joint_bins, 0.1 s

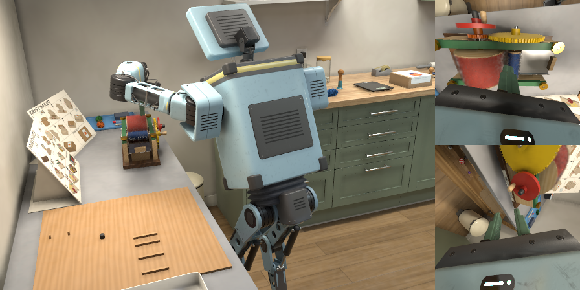R joints 97 18 -81 97 -134 56 -65, 575 78 972, 53 53 -66, 26 64 73, 29. L joints 128 41 -101 78 -79 91 -82, 583 293 1034, 0 0 -100, -89 47 0, 0. Torso joints 435. Base. Camera -1347 903 1620, 83 -43 -36, -48 -88 -4

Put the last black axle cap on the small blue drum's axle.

126 130 128 131 127 129 143 67 128 128 128 128 128 128 128 1 128 128 128 128
